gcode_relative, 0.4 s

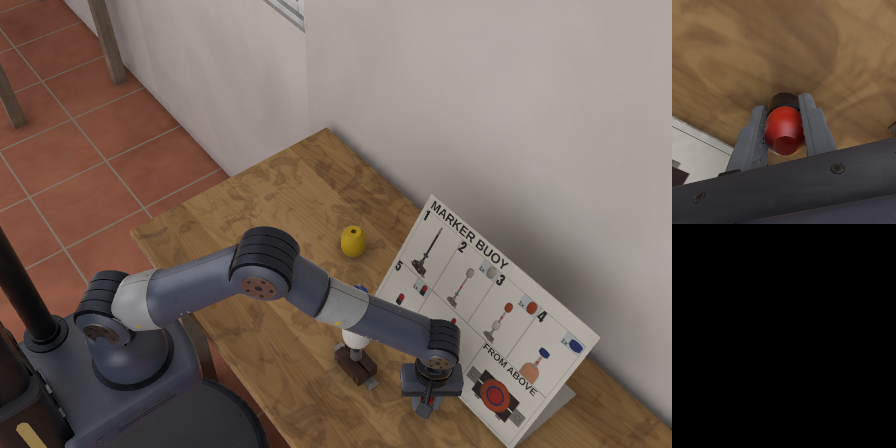R 463 -441 21, -1 0 -100, -79 61 0, 28. Base. Camera -56 -819 1302, 40 51 -77, 79 -62 0

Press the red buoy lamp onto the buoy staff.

G91 G1 X-0.2 Y0.1 Z22.9 A0.0 B0.0 C0.0 S0.3
